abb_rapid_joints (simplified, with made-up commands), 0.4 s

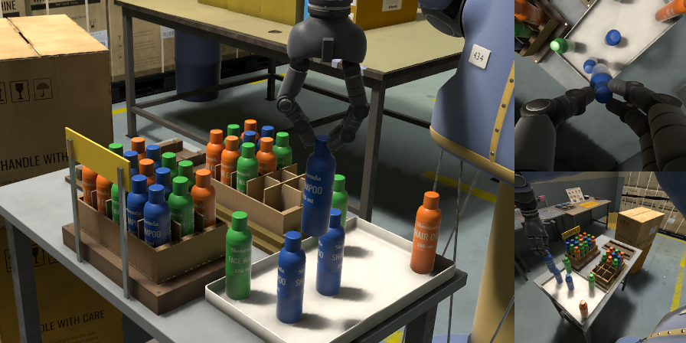R joints 130 -6 -115 79 -69 44 26, 745 240 338, 0 0 -100, -85 52 1, 15, tips 0 -18 176, 15 20 178, -15 19 178. Torso joints 606. Base. Camera 1288 1064 706, -43 -81 -40, -89 46 3
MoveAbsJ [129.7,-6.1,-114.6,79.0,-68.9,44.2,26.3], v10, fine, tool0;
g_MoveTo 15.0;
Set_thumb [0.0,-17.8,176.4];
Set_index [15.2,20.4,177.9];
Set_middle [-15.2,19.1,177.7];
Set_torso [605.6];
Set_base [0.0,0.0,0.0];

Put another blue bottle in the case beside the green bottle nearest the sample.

MoveAbsJ [131.7,4.0,-114.4,91.4,-68.0,41.6,23.4], v300, fine, tool0;
g_MoveTo 0.1;
Set_thumb [0.0,-8.5,172.9];
Set_index [15.2,14.0,176.0];
Set_middle [-15.2,11.6,175.2];
Set_base [0.0,0.1,0.0];
